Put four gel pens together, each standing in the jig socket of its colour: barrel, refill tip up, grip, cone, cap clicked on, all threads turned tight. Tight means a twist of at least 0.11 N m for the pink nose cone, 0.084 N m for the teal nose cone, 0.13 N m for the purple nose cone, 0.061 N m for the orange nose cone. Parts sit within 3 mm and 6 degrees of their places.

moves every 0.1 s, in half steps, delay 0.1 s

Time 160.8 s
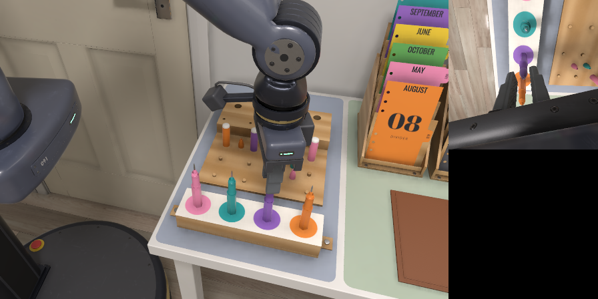C543 R516603347499600501490499600022e454489361

R504432510500412500500
R512442526502400500500
R521460543502400500500
R527488552500400500500
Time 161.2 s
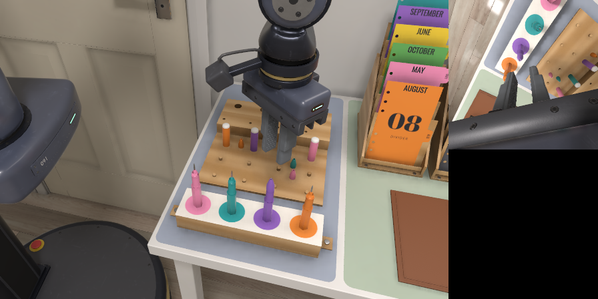C543 R518590350499600501436499577022e449484364

R529512556500398500500
R529530556500398500500
R529538554500398500500
R524546549500398500500
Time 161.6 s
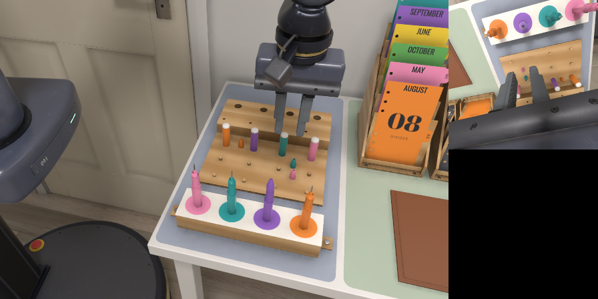C543 R524591362499600500401499510022e453487369

R523550543502398500500
R520556539502398500500
R515558532502400498500
R510560525502396498500
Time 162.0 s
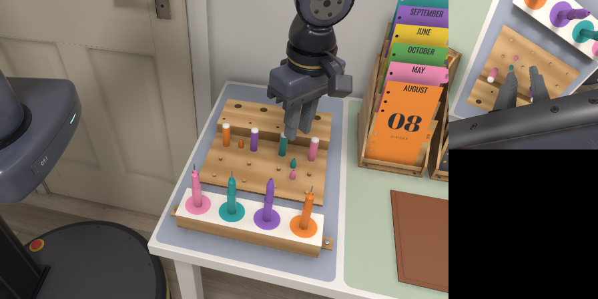C543 R530602372499600500421499438022e461495374

R509556517500398500500
R506552511500398500500
R501548508500396500500
R498540502502398498500
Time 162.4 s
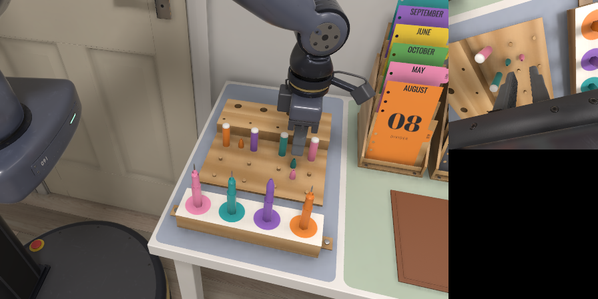C543 R532616377499600500488500401022e467502376

R498534500502402500500
R500528498500424500500
R500522498500452498500
R498514500500474498500
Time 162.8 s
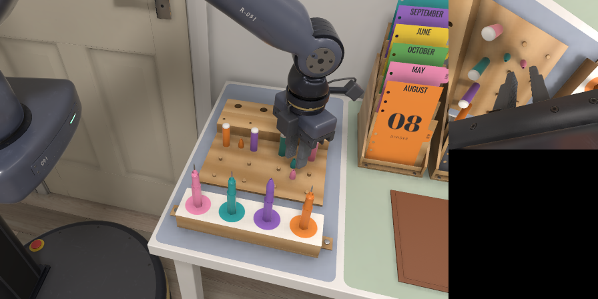C543 R532623377499600500550501413022e470507376

R498508498
R498504498
hold
hold
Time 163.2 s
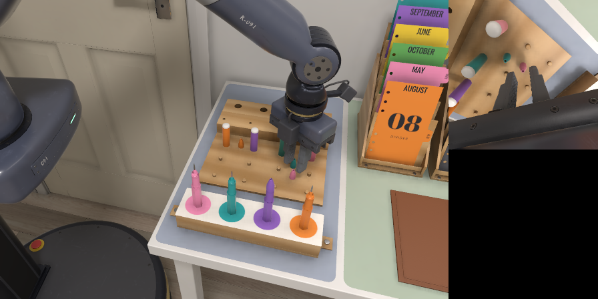C543 R532626377500600500563500423022e471508376

R498510500
R498522500
R498530500
R498528500
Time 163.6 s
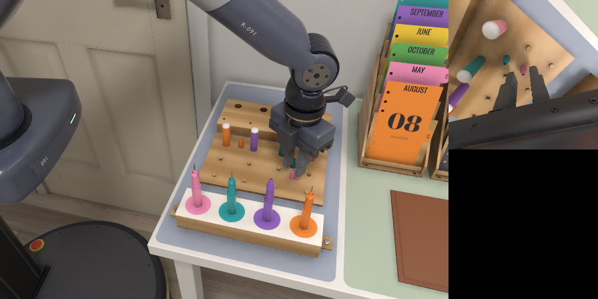C543 R532630377500600500563500422022e472510376

R498524498
R498514498
R498506498
hold
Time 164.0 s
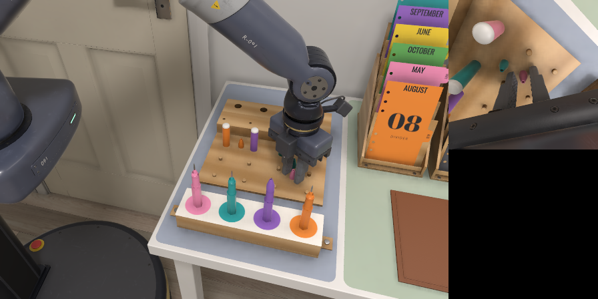C543 R532634377500600500563500422022e474513376

hold
R500498500500500500488
hold
hold
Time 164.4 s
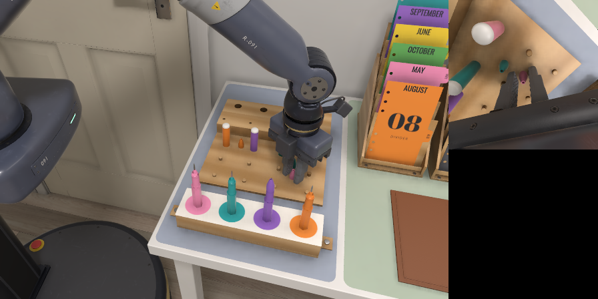C543 R532634377500600500563500422015e474514376

hold
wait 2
R498482498
R493462497502498500500
R476442488502490500500
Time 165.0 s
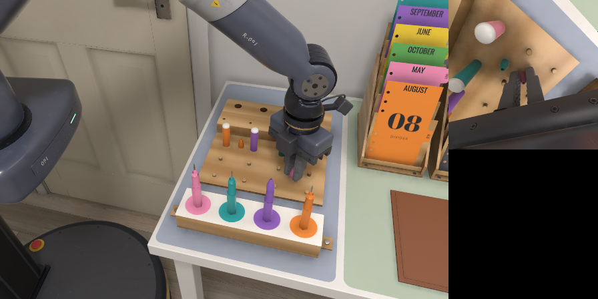C543 R532632377500600500563500423012e473513376

R454432477502482500500
R436426470504476499500
R430430467506472499500
R428434465506470499500
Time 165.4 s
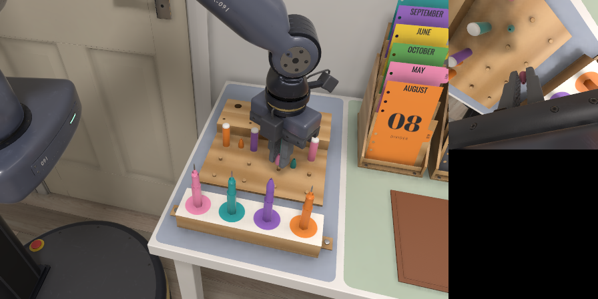C543 R521617372500600503574502433012e464499373

R426436465506468499500
R424434466506468499500
R423434464504468497500
R423440464504470497500
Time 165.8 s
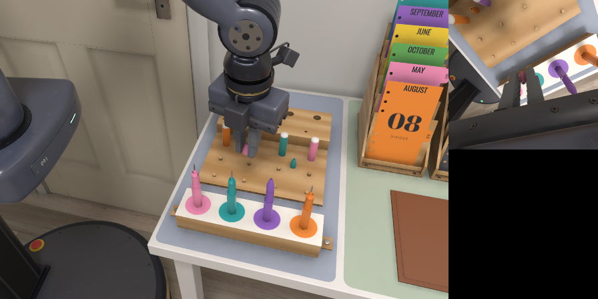C543 R505603364501600507588503452012e450484368

R426448465506470497500
R434466470506470497500
R441486473504470497500
R458512480504472499500
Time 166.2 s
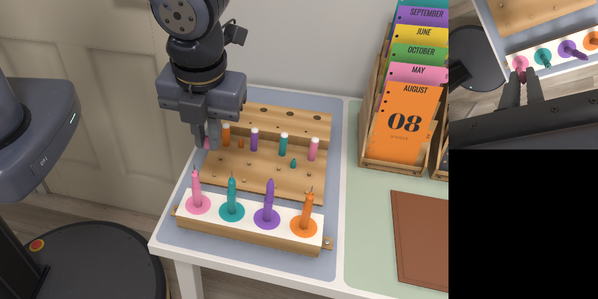C543 R490594357502599512596501473012e434475365

R478530489504478499500
R493530497
R498520500500496500500
hold
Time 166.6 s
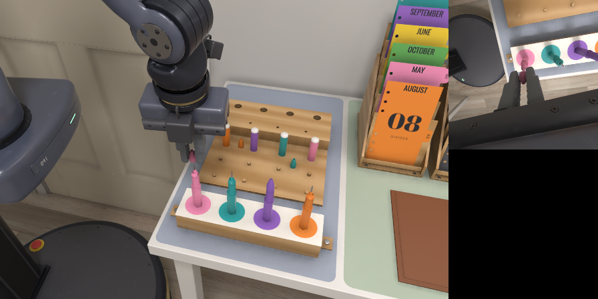C543 R486599355501599514599501486012e434475363

hold
hold
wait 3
R498508500
R498516500
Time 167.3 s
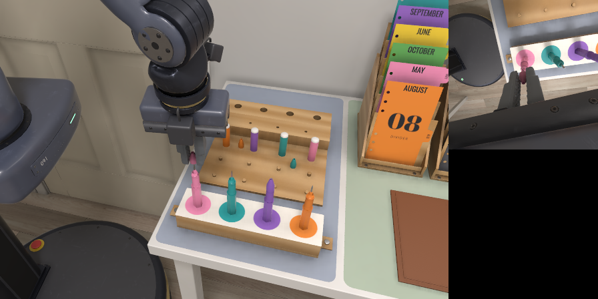C543 R486600355501599514599501487012e435475363

R498518498
R498518498
R497516496
R499512494
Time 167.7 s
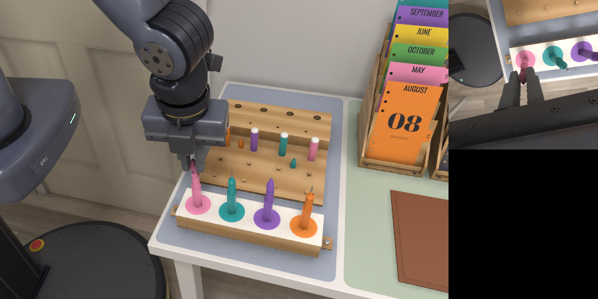C543 R486604355501599514599501487012e437477362

R499508494500494498500
R497506496500486498500
R498504498499466496500
R498502502501444492500
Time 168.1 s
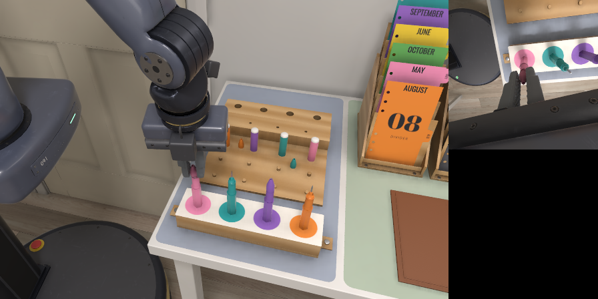C543 R486606354501599514600500495012e439478361

R499502506500430490500
R497502507498424490500
R499502506498422490500
R499502506498422490500
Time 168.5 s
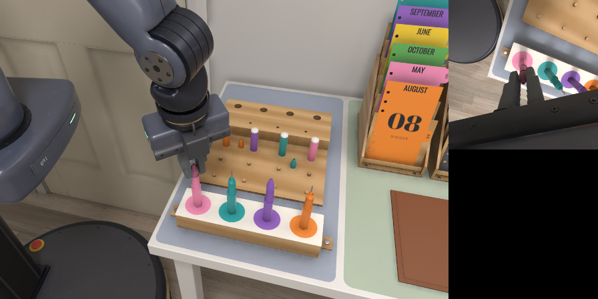C543 R486606355501599514592494539012e439478361

R499502504497432492500
R498502500493446495500
R499502496485458496500
R499504494480472499500
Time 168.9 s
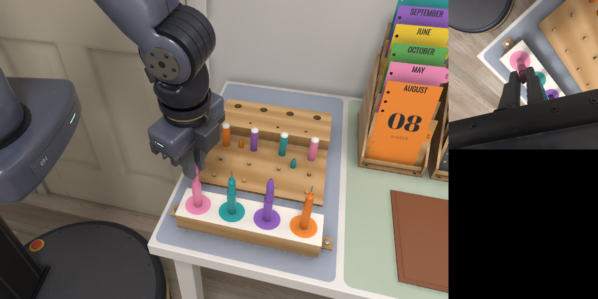C543 R486606356500600510557492582012e440478362

R500502498484486501500
hold
hold
hold
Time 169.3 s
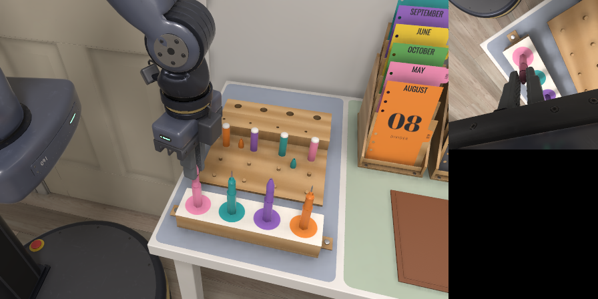C543 R486607355499600501549500587012e440478365

R498502498500534500497
R498502498500568500500
R500502498500592500500
R500502498500606500500
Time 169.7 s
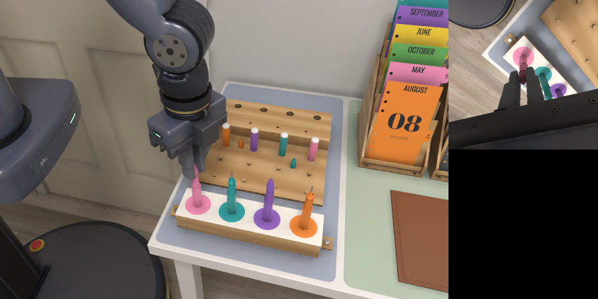C543 R486607355499600501574500567012e440478365

R500502498500612500500
R498502500500614500500
R498502500500614500500
R498502498500614500500
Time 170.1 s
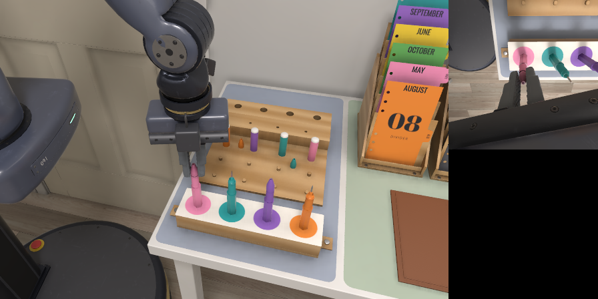C543 R486607355500600501600500491012e440478365

R500502498500610500500
R500500498500612500500
R498500500500614502500
R498502500500616502500
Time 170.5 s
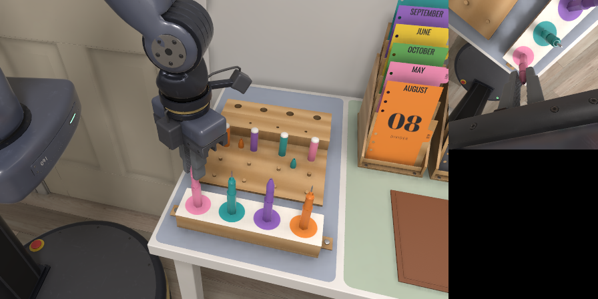C543 R486607355500600500569500428012e439478365

R498500500500612500500
R498500498500612500500
R500500498500612500500
R500500498500610500500
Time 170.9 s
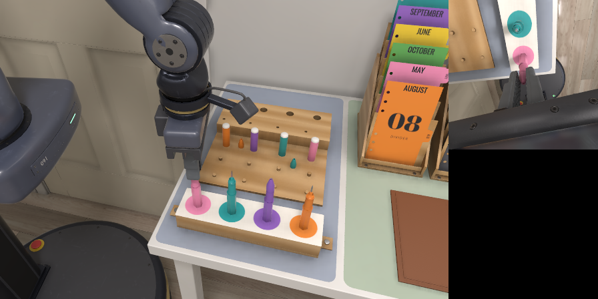C543 R486607355500600500480500402012e440478365

R498500500500608500500
R498500500500610500500
R498500500500612500500
R500500500500612500500
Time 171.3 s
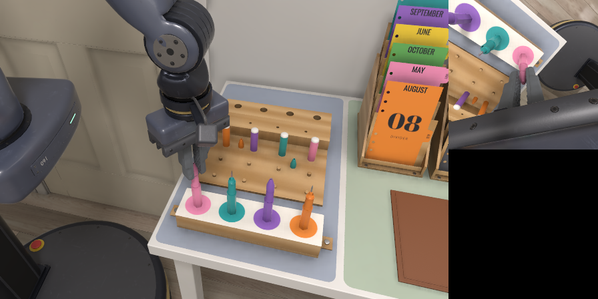C543 R486607355500600500415500448012e440478365

R500500498500610500500
R498500498500610500500
R498500500500612500500
R498500500500608500500
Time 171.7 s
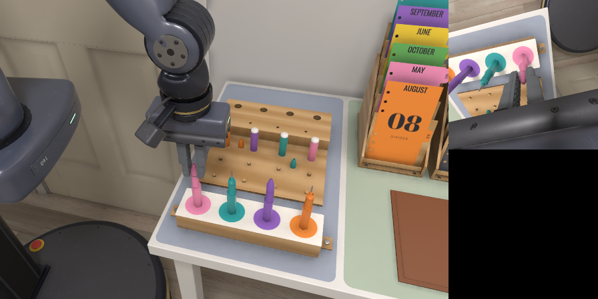C543 R486607355499600500404499529012e440478365

R500500500500610500500
R500500500500612500500
R500500500500608500500
R500500500500600500500
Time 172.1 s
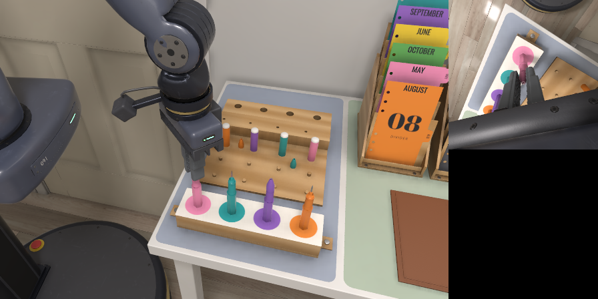C543 R486607355499600500457499590012e440478365

R500500500500564500500
R498500500500524500500
hold
R498500500500500500500
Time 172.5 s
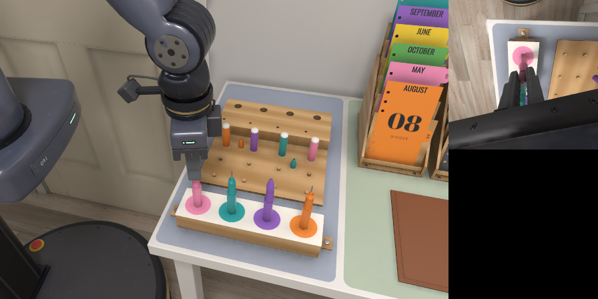C543 R486607355499600500495499600012e440478365

hold
hold
R500500498500486500507
R500500498500470500500
R500498500500438500500
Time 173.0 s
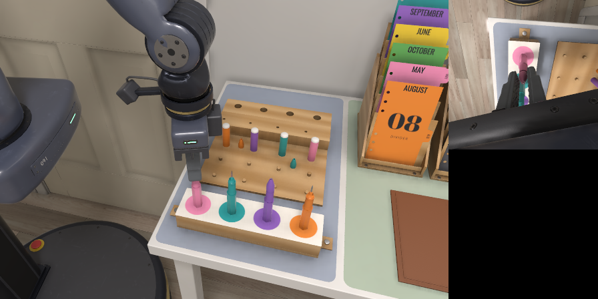C543 R486607355499600500491500600015e440478365

R498498500502410500500
R498498500502396500500
R498500498500396500500
R500500498500392500500
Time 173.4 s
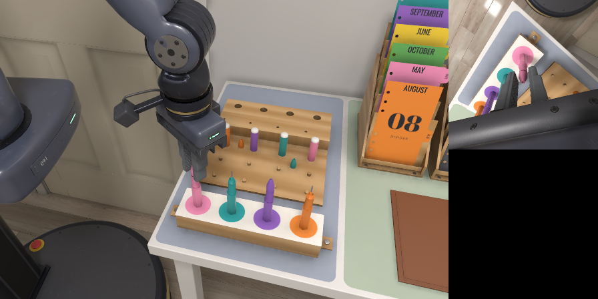C543 R486607355499600501429499570019e440478365

R500500500500392500500
R498498500500396500500
R498498500500396500500
R498500498500394500500
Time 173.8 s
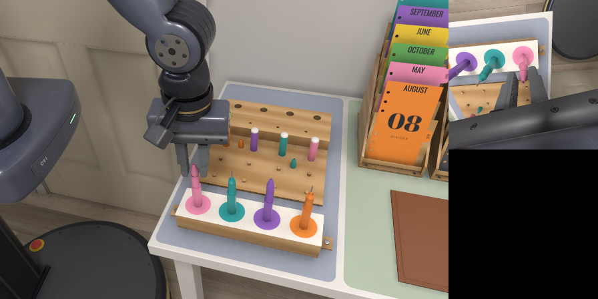C543 R486607355499600500400499497019e440478365

R500500498500394500500
R500498500502394500500
R498498500502394500500
R498500498500394500500
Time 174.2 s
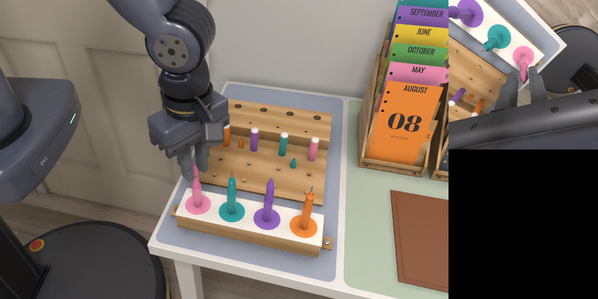C543 R486607355500600500433500426019e440478365

R500500500500396500500
R500498500500394500500
R498498500500394500500
R498500500500396500500
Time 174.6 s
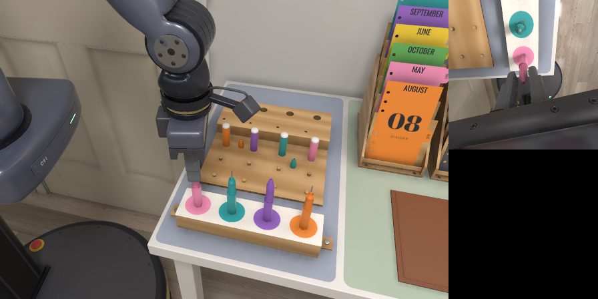C543 R486607355500600500506500400019e440478365

R498500500500394500500
R498500498500394500500
R500498498500394500500
R500498500500396500500
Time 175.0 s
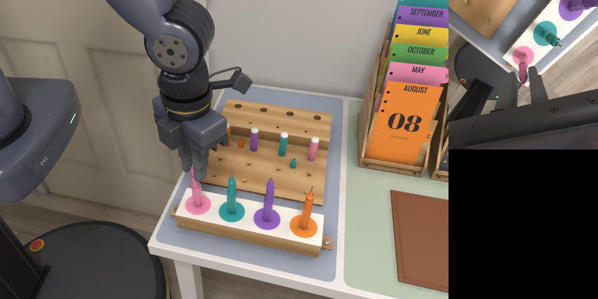C543 R486607355500600500576500435019e440478365

R498500500502394500500
R498500500502396500500
R498498498500394500500
R500498500500394498500
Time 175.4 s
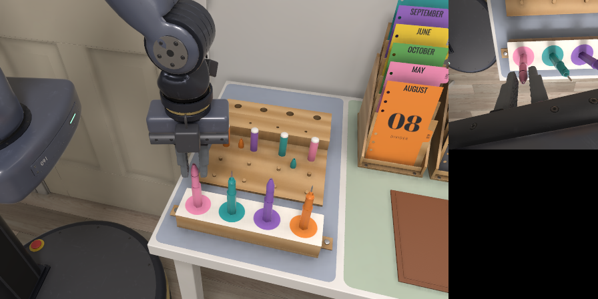C543 R486607355499600501600501510019e440478365

R500500500500396498500
R498500500500396500500
R498498500500400500500
R500498498500438500500
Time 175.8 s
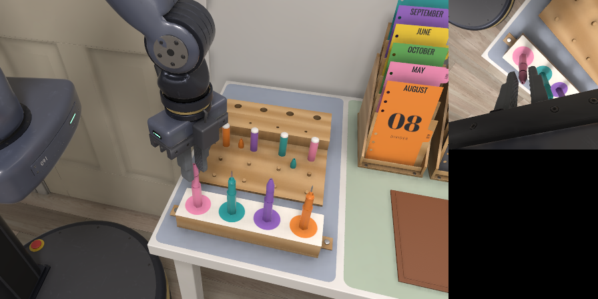C543 R486607355499600501563500578019e440478365

R498500498500478500500
R498500500
hold
R500498500500502500490
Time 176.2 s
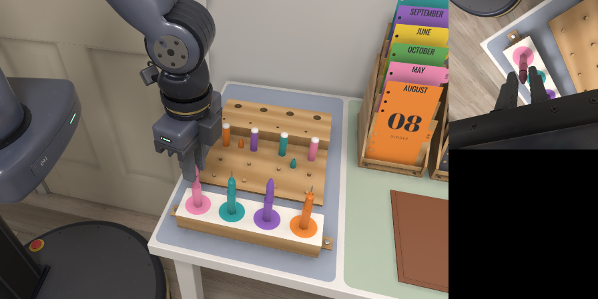C543 R486607355499600501548500588019e440478365

R500498498500512500500
R498500498500530500500
R498500500500562500500
R498500500500592500500
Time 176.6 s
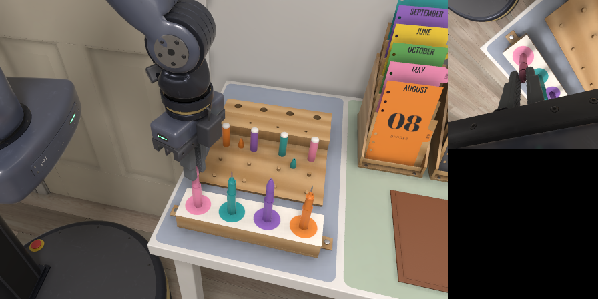C543 R486607355499600501562500578012e440478365

R498500500500602500500
R500500500500604500500
R500500500500606500500
R500500500500606500500
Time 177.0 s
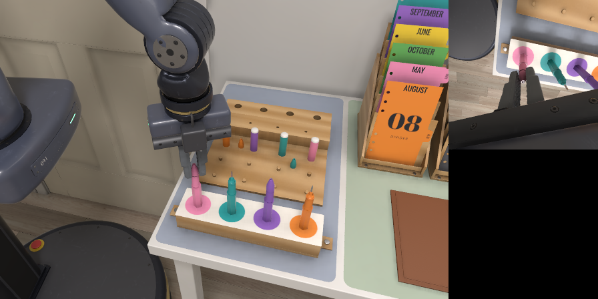C543 R486607355500600501599500513012e440478365

R498500500500606500500
R498500500500606500500
R498500500500608500500
R500500498500606500500
